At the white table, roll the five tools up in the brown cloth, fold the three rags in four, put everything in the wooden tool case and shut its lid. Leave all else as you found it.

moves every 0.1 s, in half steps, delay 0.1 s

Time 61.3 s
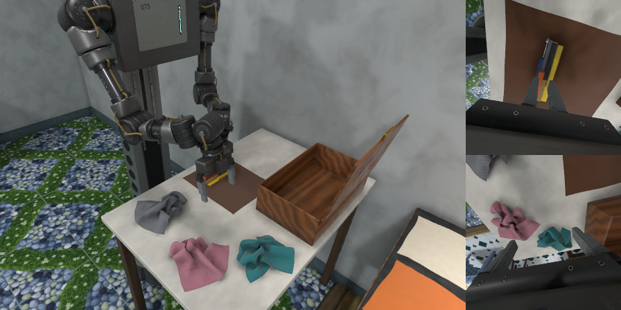C535 R494658424515598485569500572110e422628470 L495690503501600499573499432022e472640577

L590496521493500492500
L605496524493498492500
L612496528492498491500
L617496529492498491500
L619498528492500491503
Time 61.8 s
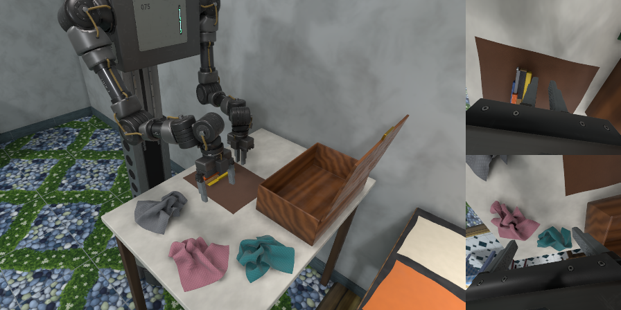C535 R494658424515598485569500572110e422628470 L517689508506600493573491433022e476640578

L619498525492500491500
L617498524492498491500
L611498522492498491500
L601498519493498492500
L588498517493500492500
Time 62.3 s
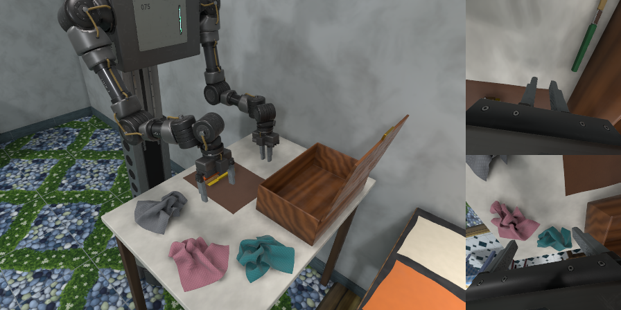C535 R494658424515598485569500572110e422628470 L545689514513598486573481434025e486639578

L575500514495500494500
L564506511496500495500
L556512505496500495500
L552520504496498495500
L548524504495498496500
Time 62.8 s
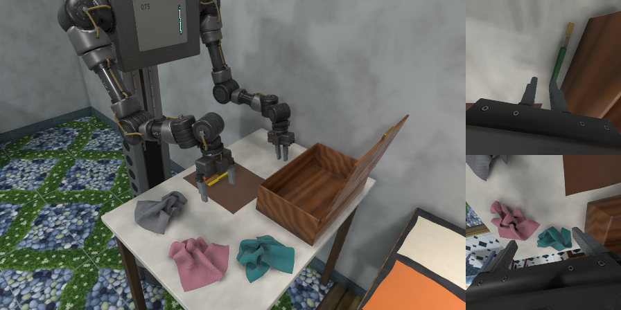C535 R494658424515598485569500572110e422628470 L564691517518597482572475435025e498636578

L540524503
L530518503497500498500
L519510502
hold
hold
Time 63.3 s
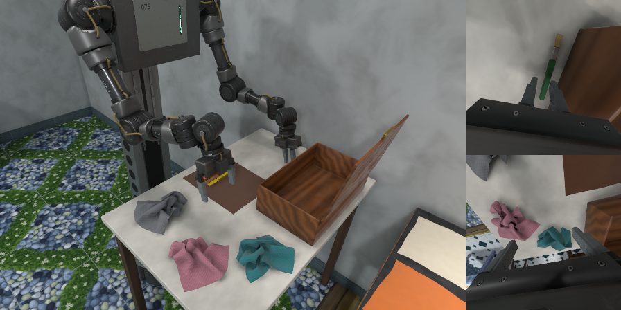C535 R494658424515598485569500572110e422628470 L571695517519596480572473436025e504634579

hold
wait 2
L502502497
L504504495500500497500
L506506492
L508508493498500496500
